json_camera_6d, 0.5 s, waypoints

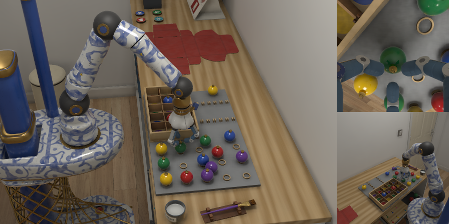R 46 111 1648, -1 78 63, 38 58 -72, 27, tips 0 -21 133, 18 11 133, -19 11 133. Base. Camera 1191, 0 -78 -63
{"arm": {"position": [0.046, 0.111, 1.648], "rotation": [0.926, -0.232, 0.298, 0.377, 0.581, -0.721], "gripper": 0.027, "thumb": [0.000, -0.021, 0.133], "index": [0.018, 0.011, 0.133], "middle": [-0.019, 0.011, 0.133]}, "base": [0.000, 0.000, 0.000]}

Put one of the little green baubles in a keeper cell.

{"arm": {"position": [0.045, 0.119, 1.655], "rotation": [0.926, -0.232, 0.297, 0.377, 0.581, -0.721], "gripper": 0.009, "thumb": [0.000, -0.015, 0.133], "index": [0.009, 0.005, 0.133], "middle": [-0.010, 0.005, 0.133]}, "base": [0.000, 0.000, 0.000]}
